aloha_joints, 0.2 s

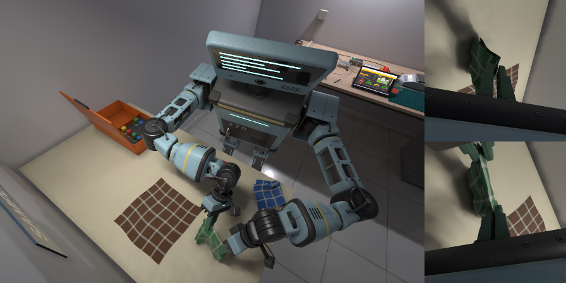R joints 116 12 -92 100 54 -90 28, 556 3 121, 55 -5 -83, 72 -48 50, 3. L joints 106 33 -76 92 -101 66 111, 608 78 120, 30 -43 -85, 73 -48 49, 8. Torso joints 388. Base. Camera 786 70 831, -63 -23 -74, -39 92 6
[1.847, 0.578, -1.322, 1.614, -1.767, 1.153, 1.939, 0.07, 2.028, 0.208, -1.600, 1.737, 0.943, -1.573, 0.485, 0.03, 0.388, 0.000, 0.000, 0.000]

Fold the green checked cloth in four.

[1.820, 0.663, -1.339, 1.731, -1.807, 1.084, 1.979, 0.06, 2.019, 0.166, -1.634, 1.778, 0.892, -1.619, 0.552, 0.00, 0.388, 0.000, 0.000, 0.000]
